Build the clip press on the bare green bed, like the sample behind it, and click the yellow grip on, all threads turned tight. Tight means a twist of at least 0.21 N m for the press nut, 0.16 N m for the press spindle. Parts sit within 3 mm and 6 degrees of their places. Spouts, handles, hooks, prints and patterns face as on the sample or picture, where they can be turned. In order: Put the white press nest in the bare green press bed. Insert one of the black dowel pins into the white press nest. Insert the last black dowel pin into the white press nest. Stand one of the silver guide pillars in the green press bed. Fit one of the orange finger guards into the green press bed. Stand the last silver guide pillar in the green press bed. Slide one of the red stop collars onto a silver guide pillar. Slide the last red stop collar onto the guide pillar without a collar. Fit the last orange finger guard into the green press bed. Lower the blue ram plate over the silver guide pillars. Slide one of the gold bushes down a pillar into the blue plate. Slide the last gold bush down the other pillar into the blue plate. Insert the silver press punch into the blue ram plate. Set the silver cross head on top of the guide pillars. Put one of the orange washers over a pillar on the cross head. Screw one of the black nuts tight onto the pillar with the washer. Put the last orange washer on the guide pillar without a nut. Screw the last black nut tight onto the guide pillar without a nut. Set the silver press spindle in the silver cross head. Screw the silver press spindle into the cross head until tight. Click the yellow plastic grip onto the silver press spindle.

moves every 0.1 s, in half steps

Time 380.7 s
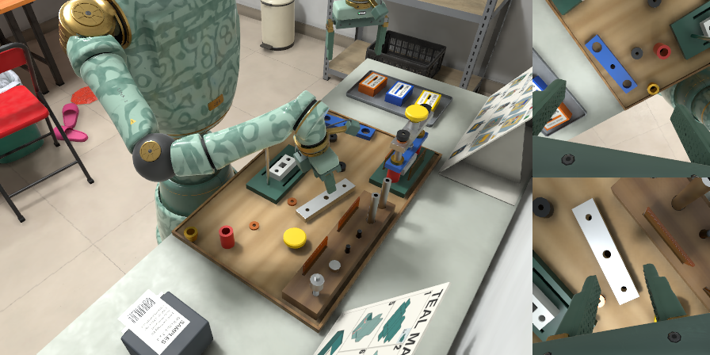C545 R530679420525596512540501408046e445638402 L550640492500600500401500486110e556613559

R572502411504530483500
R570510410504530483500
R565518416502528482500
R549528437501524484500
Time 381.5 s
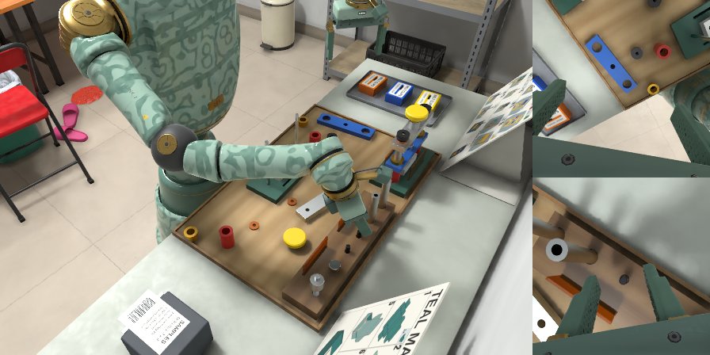C545 R547686398542591506514500401046e453637407 L550640492500600500401500486110e556613558

hold
hold
R501516503498500499484
R501532503
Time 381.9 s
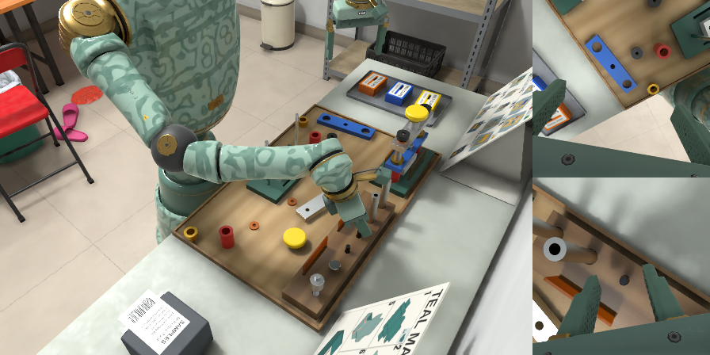C545 R547689398542591506514500401030e453638408 L550640492500600499401500486110e556613558

R501538503
R502532501
R500520500
hold
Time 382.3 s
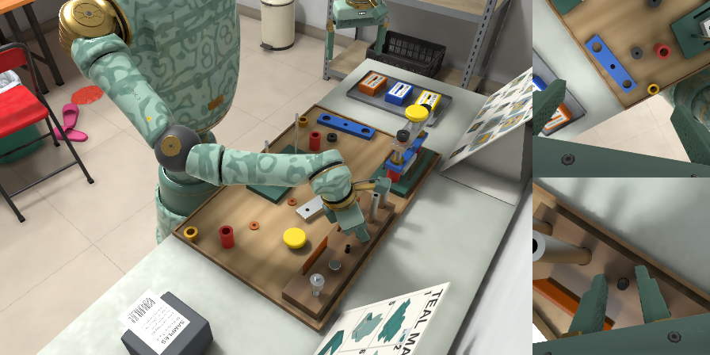C545 R547694398542591506514499401030e453640410 L550640492500600500401500486110e556613558

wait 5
R497498501
hold
R499498502
hold
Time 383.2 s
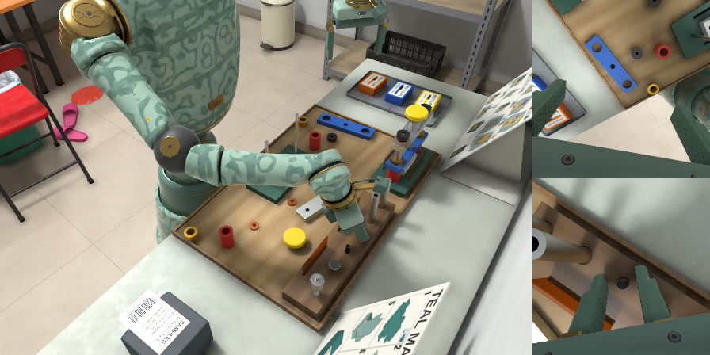C545 R547694398542591505514499401030e453640410 L550640492500600500401500486110e556613559

R500498500500500500470
hold
hold
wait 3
R500496500
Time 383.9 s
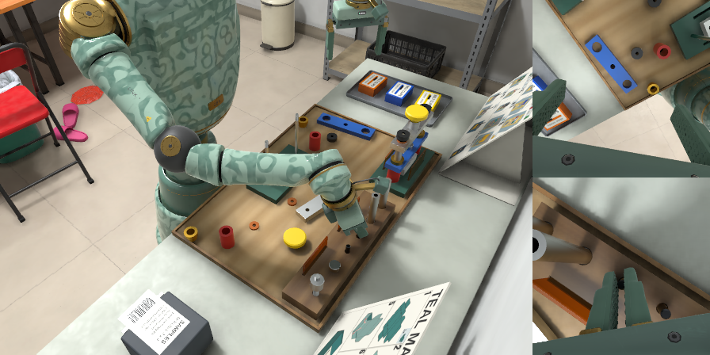C545 R547694398542591505514499401008e453640410 L550640492500600500401500486110e556613559

R500478500
R499458502500502500500
R496440502500504500500
R492430509500506500500
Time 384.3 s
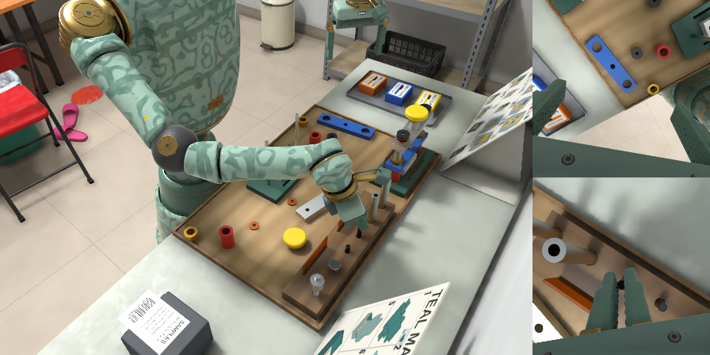C545 R547687399542591505513499401008e452638407 L550640492500600499401500486110e556613559

R478424533502510501500
R463428559502514501500
R451446580500516500500
R443466592500516500500
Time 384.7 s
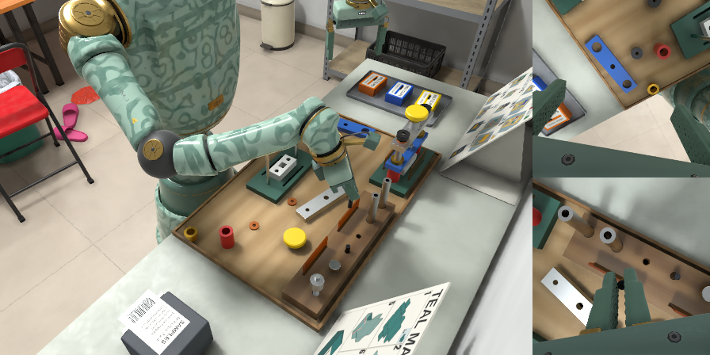C545 R541672409543590500503499400008e447637402 L550640492500600499401500486110e556613559

R442482598502516501500
R439494599503518502500
R441502600502518501500
R439508599502516501500
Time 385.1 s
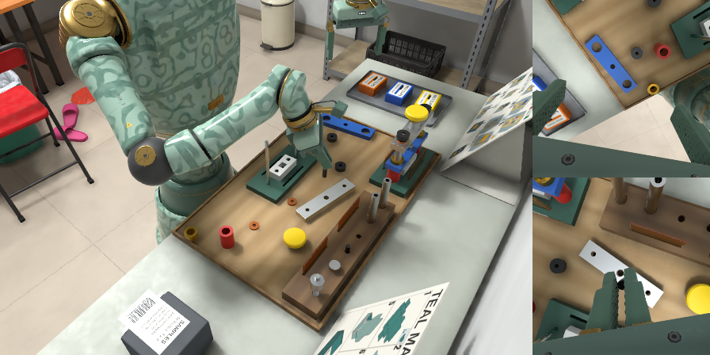C545 R530670427543590496492500400008e442640401 L550640492500600500401500486110e556613559

R441514600502516501500e507522519
R440522597501518503500e511524527
R441532595501518503500e515526532
R446538589502516501500e514530533
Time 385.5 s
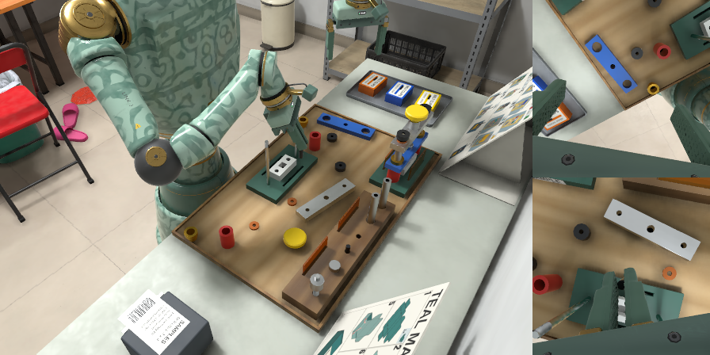C545 R516674450542590490478499403008e444645406 L550640492500600499401500486110e556613559

R460544567502512501500
R475542541500510500500
R487528520
hold
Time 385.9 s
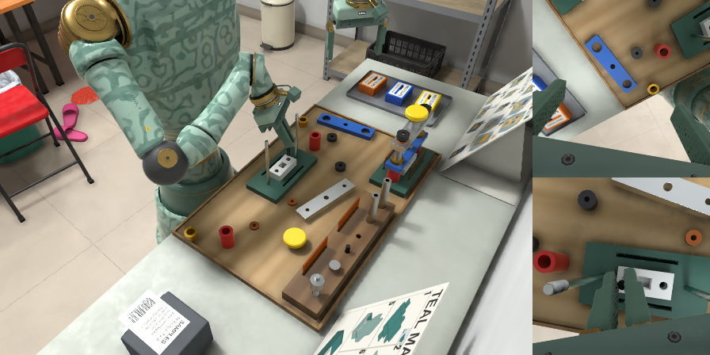C545 R510682460541590487470500404008e445651411 L550640492500600500401500486110e556613558

R499500502502500501500
hold
hold
R502508501 L502496482498498499460
